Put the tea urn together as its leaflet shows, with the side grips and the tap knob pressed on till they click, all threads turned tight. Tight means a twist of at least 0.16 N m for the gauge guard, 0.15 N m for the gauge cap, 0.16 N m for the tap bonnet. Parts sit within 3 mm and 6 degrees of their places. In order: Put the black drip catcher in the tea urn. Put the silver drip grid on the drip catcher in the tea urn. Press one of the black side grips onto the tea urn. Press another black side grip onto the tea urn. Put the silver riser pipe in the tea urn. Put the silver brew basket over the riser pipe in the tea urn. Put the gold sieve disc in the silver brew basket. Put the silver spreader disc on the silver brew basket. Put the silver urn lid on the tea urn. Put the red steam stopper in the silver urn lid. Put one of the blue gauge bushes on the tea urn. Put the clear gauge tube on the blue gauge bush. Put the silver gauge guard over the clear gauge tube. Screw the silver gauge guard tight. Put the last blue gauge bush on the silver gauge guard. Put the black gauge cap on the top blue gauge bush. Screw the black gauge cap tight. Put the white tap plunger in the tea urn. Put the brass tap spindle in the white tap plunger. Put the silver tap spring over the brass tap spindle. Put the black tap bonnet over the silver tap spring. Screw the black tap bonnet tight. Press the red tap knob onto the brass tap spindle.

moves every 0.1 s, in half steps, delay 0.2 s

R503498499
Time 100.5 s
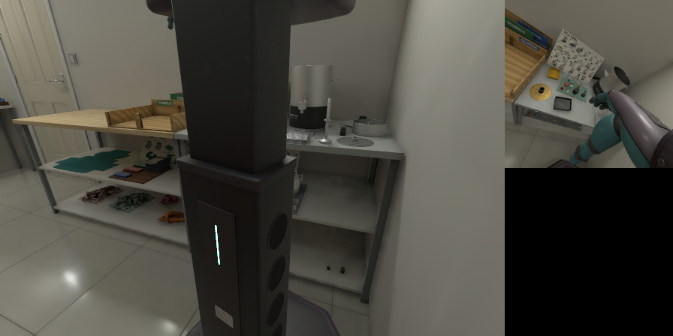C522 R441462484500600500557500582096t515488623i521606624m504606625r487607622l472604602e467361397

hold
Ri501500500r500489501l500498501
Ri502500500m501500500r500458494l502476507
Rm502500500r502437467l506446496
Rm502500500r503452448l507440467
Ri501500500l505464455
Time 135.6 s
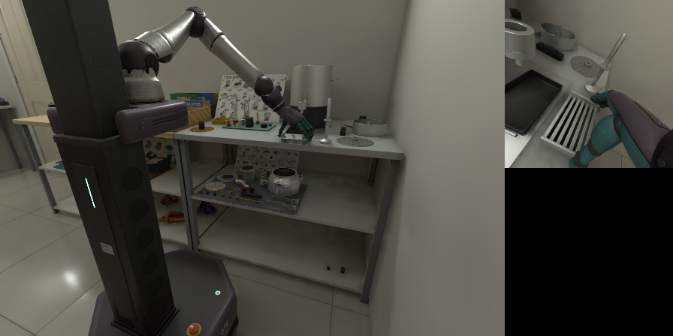C522 R543561489510597520593498464096t515482621i521610622m504609624r488609620l472604602e447454504

Rt500501500m500494500r500495500
Rt500507502i500495502m500499500r500496500l500499501
Rt500516504i500490503m500498500
Rt499524505i499486504m500495501
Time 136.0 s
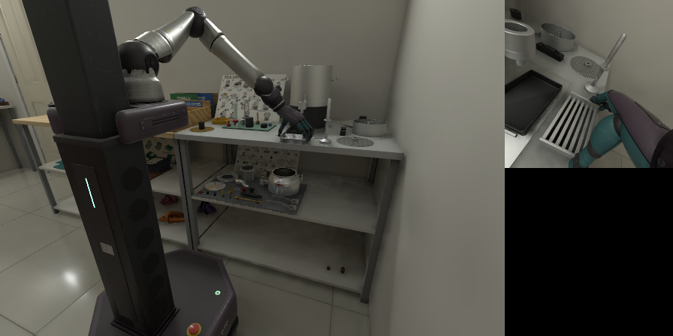C522 R543561489510597520593498464096t515481620i521608623m504605625r488602622l472602604e446454504

Rt499524505i499484505m500492502
Rt499522504i499483505m500490502
Rt499521504
hold
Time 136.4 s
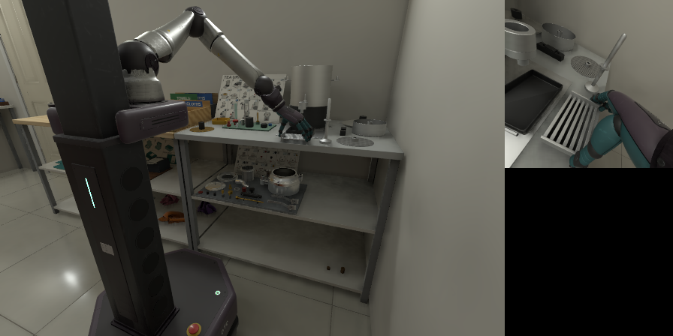C522 R543561489510597520593498464096t516485621i521609623m504607625r488601622l472601604e446454504

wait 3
R501484498
R500464500
R507444511e489454477
R511432523e468480500
R521440550m501488501e450530535
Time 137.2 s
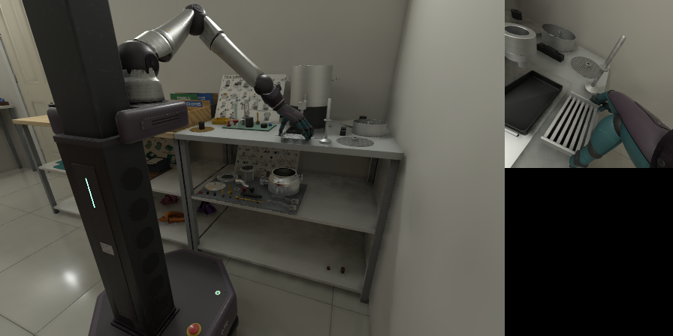C522 R543559489510597520593498464096t515486622i521608623m504607625r488601622l472601604e447451502

R533460581t499524505i500490501m502476500r500493500l500494503e450580559
R542482604
R545500609
R537514606t503530506i499493501m501485501
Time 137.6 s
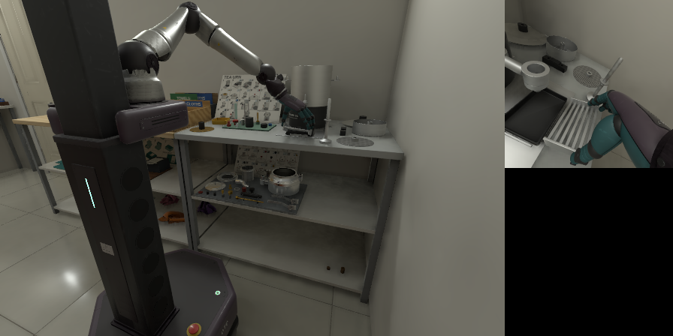C522 R546549496510597521593498464096t515488623i521598627m503609625r488599622l472599605e441453505

R528534597504494501500t503520502i499495500m500491500r508494501
R513542577t501509500m500494500l502499500
Rt501505499i500497499m500497500r507485503l501498501
Rt500504499i500497499m500497500r501495501l500498501
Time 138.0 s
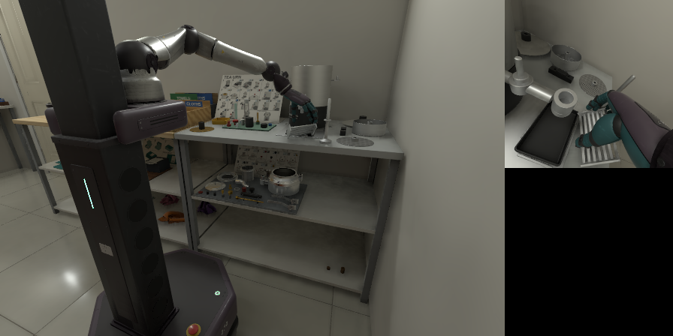C522 R552548509512598517592495461060t515515628i521586628m504593625r481606619l471595607e437470513

R501496498t500480497i501506498m500495500r500494500l500491502
Rt499481497i501503498m500495500l500496501
Rt500486498i500500499m500495500r500495500l500494500
R499498497500500500500t500499499i500495500m500495500r500495500l500496500
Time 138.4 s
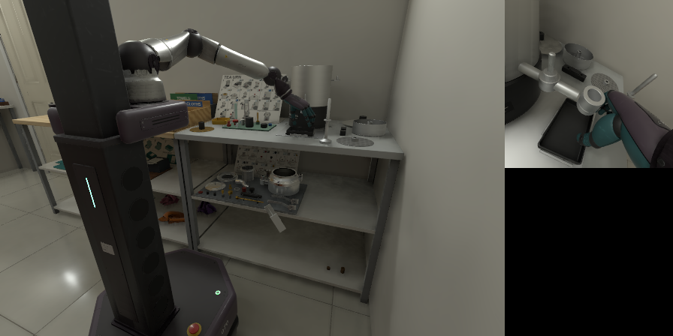C522 R553552515510597520593498464056t515516627i521584626m504589625r488590622l472590609e439470513

R499498497t500504500i500494500m500495500r500495500l500495500
Ri500495500m500495500r500495500l500495500
Rt500504500i500495500m500495500r500495500l500495500
Rt500504500i500495500m500495500r500495500l500495500
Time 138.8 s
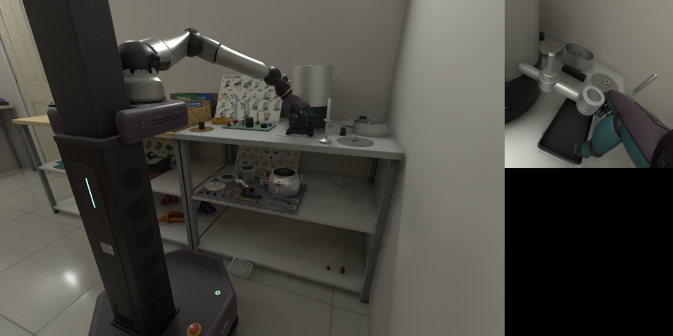C522 R553552515510597520593498464063t515504625i521582625m504582625r487583621l472583609e439470512

Rt500504500i500495500m500495500r500495500l500495500
Rt500504500i500495500m500495500r500495500l500495500
Rt500505500i500495500m500495500r500495500l500495500
Rt500505500i500495500m500495500r500495500l500495500
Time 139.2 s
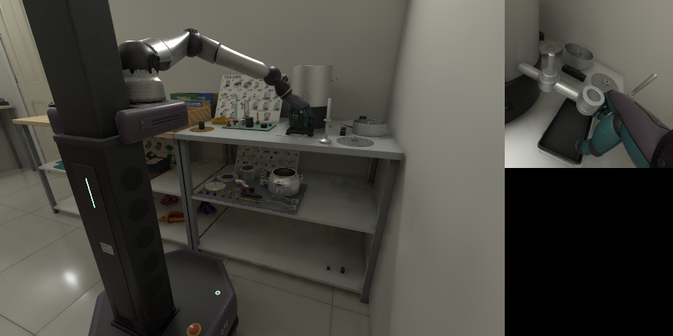C522 R553552515510597520593498464052t515509625i521576625m504575625r488577622l472576609e439470512

Rt500506500i500495500m500495500r500495500l500495500
Rt500506500i500495500m500495500r500495500l500495500
Rt500506500i500495500m500495500r500495500l501495500
Rt500506500i500495500m500495500r500495500l501495500
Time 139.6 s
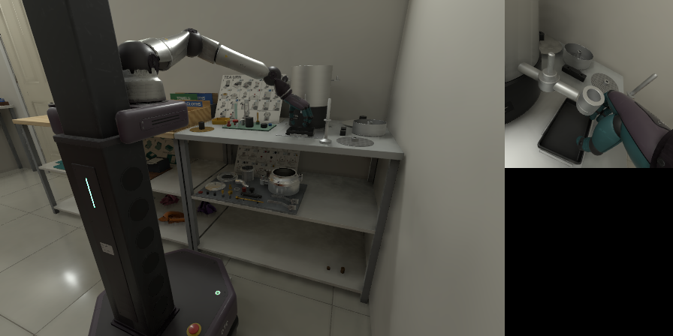C522 R553552515510597520593498464039t515515625i521569625m504569625r488571622l472570609e439470512

Rt500506500i500495500m500495500r500495500l500495500
Rt500506500i500495500m500495500r500495500l500495500
Rt500506500i500495500m500495500r500495500l500495500
Rt500506500i500495500m500495500r500495500l500495500
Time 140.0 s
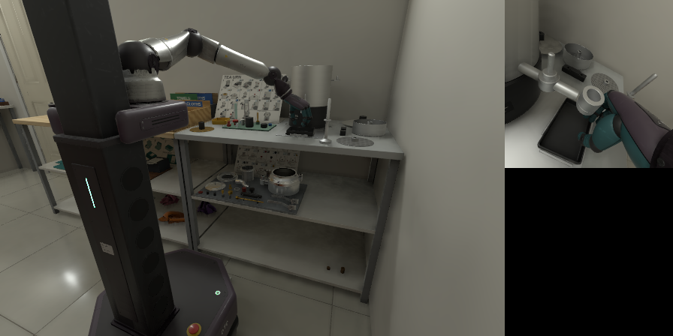C522 R553552515510597520593498464025t515522625i521563625m504563625r488564622l473563609e439470512

Rt500507500i500495500m500495500r500495500l500495500
Rt500507500i500495500m500495500r500495500l500495500
Rt500506500i500494500m500495500r500495500
Ri500497500m500498500r500497500l500499500
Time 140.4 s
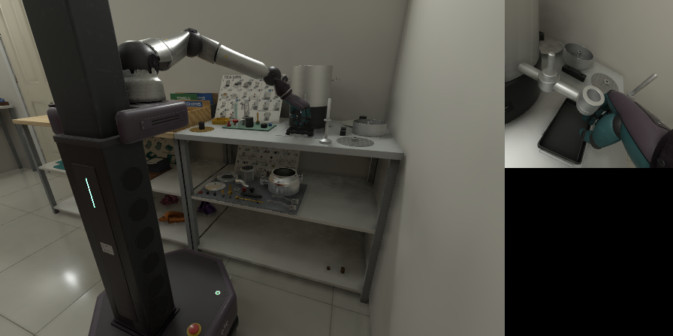C522 R553552515510597520593498464011t515530625i521556626m504556626r488558622l472556609e439470512

R496498486t500489499i500514499m500513499r500515500l500518500
R490494469t500476499i500526500m500528500r500529500l500528500
R470488445t500467500i500538500m500538500r500535500l500532499
R447482427t500469500i500536500m500539500r500532501l498532494
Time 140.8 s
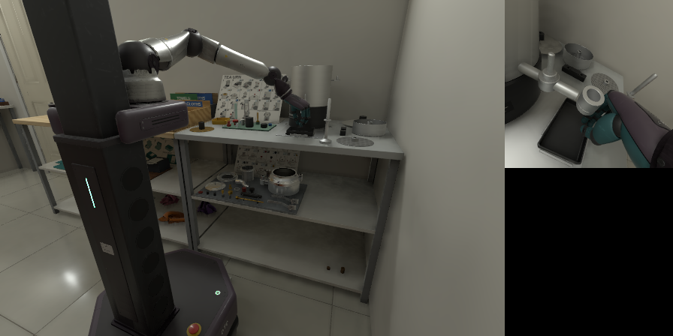C522 R553552514510597520593498464007t515533625i521555626m504556625r487557622l472558610e439470512

R417480435t500466493i500535493m500536494r500533495l500528488
R390484462i500523492l501520488e424434486
R370490491i500511494r500514494e393458497
R361496509t500495498i500506496l500507495e372480502
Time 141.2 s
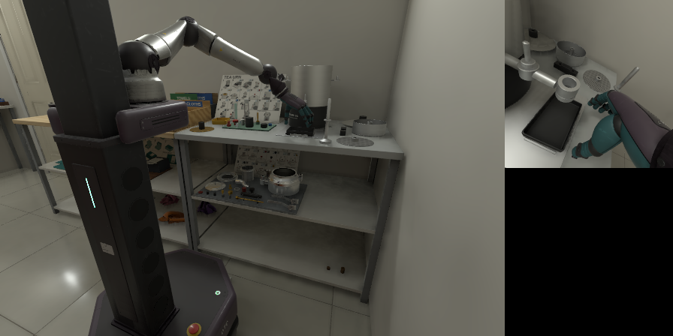C522 R546549505510597520593498463096t515492624i521604625m504605625r487603622l471601604e436459509

R358496518i500504496l499505496
R357496520i500504497
R357496522
R359496523
